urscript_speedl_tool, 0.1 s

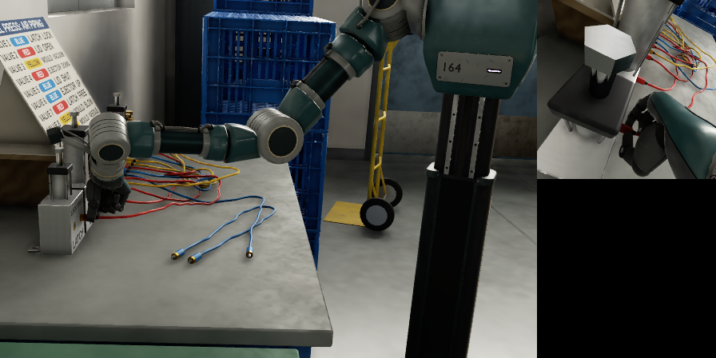R -334 452 1169, -24 96 -11, 1 11 99, 0, tips 15 38 105, 19 59 108, 6 45 63, -10 43 56, -22 41 51. Base. Camera 492, 1 28 96, 100 -5 0

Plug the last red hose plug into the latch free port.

speedl(in_tool([0.002, 0.003, -0.012, 0.00, 0.00, 0.00]), a=5)
rq_move(255)
set_thumb([-0.024, -0.106, 0.066])
set_index([-0.020, 0.110, 0.075])
set_middle([0.000, 0.000, 0.000])
set_ring([0.000, 0.000, 0.000])
set_little([0.000, 0.000, 0.000])
set_base([0.000, 0.000, 0.00])
